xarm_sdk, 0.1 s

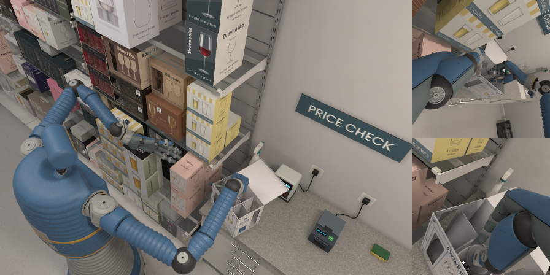R 635 -647 221, 0 0 -100, 98 20 0, 6, tips 26 52 198, 29 97 200, 11 70 119, -19 65 107. L 428 -264 406, -35 -92 -16, -87 26 43, 46, tips 92 -165 118, 47 -229 154, 8 -245 163, -30 -226 162. Camera -297 -1078 1735, 57 40 -72, 62 -78 6
right.set_servo_cartesian([634.8, -647.0, 220.8, -180.0, -0.2, 101.6])
right.set_gripper_position(33)
right.move_thumb(26.4, 51.9, 197.9)
right.move_index(29.1, 97.3, 199.8)
right.move_middle(10.8, 70.1, 119.4)
right.move_ring(-18.6, 64.7, 106.6)
left.set_servo_cartesian([427.9, -263.9, 406.3, 110.6, -62.8, -39.3])
left.set_gripper_position(254)
left.move_thumb(91.9, -165.2, 118.1)
left.move_index(47.3, -229.1, 153.7)
left.move_middle(8.3, -244.9, 162.5)
left.move_ring(-30.0, -226.3, 161.7)

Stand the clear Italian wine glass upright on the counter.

right.set_servo_cartesian([634.9, -647.2, 220.7, -180.0, -0.3, 101.7])
right.set_gripper_position(0)
right.move_thumb(26.4, 57.4, 197.9)
right.move_index(29.1, 93.8, 199.8)
right.move_middle(10.7, 70.0, 119.5)
right.move_ring(-18.6, 64.7, 106.8)
left.set_servo_cartesian([428.1, -264.0, 406.2, 110.5, -62.8, -39.3])
left.set_gripper_position(257)
left.move_thumb(92.2, -165.3, 118.8)
left.move_ring(-30.7, -230.8, 155.4)
